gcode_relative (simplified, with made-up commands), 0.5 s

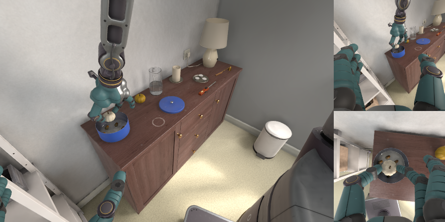R 789 -280 137, 37 -9 -92, -23 -97 0, 48, tips 0 -40 232, 37 124 232, 0 36 234, -37 124 232. L 580 84 305, 59 -79 -16, -80 -54 -27, 202, tips 0 120 232, 37 -117 234, 0 -117 234, -37 -117 234. Camera 312 138 661, 28 -69 -67, -92 -38 0

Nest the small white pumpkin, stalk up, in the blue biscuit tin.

T1 G91 G1 X-0.2 Y-0.3 Z-37.8 A0.0 B0.0 C0.0 S33.6
T2 G91 G1 X0.3 Y-0.3 Z-0.1
